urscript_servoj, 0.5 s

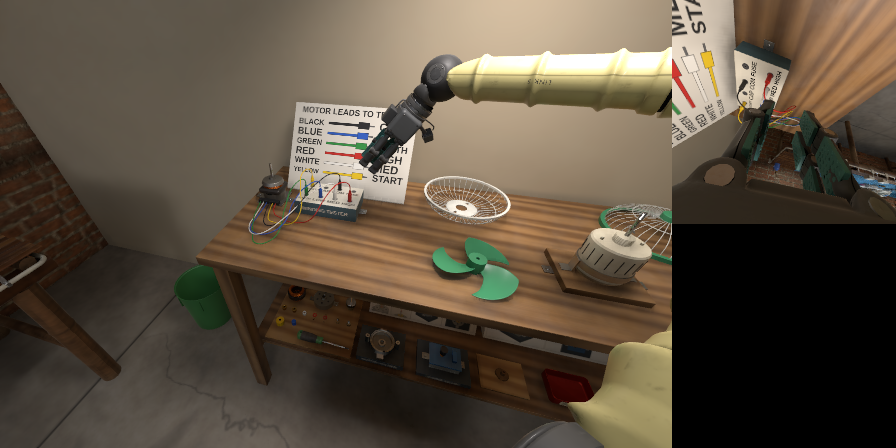R joints 158 61 27 107 136 55 145, 711 -360 214, 32 47 -82, -84 55 0, 36. Torso joints 447. Head -21 37. Camera 130 -32 510, 74 -29 -61, -37 -93 0
servoj([2.7581, 1.0576, 0.4794, 1.8666, 2.3703, 0.9572, 2.5238])
rq_move(174)
set_torso([0.447])
set_head([-0.3748, 0.6511])

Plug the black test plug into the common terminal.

servoj([2.7713, 1.0809, 0.4910, 1.8869, 2.3444, 0.9706, 2.5680])
set_head([-0.3727, 0.6511])
